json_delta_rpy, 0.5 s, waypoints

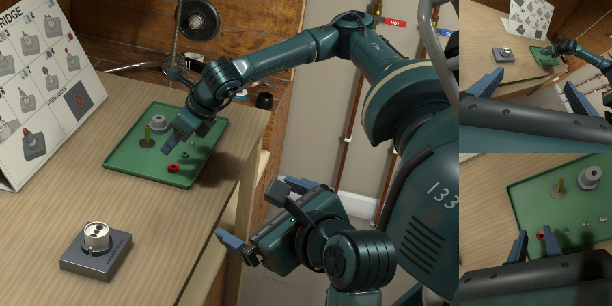R 438 -473 75, 42 -22 -88, -47 -88 0, 29. L 340 11 303, 36 -85 -39, -79 -50 35, 110. Base. Camera 495 687 870, -13 -81 -57, -99 9 9

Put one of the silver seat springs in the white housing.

{"right": {"position": {"x": -47.2, "y": -91.6, "z": -22.6}, "rotation": {"roll": 0.1, "pitch": -0.1, "yaw": -4.3}, "grip": 0.29}, "base": {"forward": -0.2, "left": 0.0, "turn_left": 0.0}}
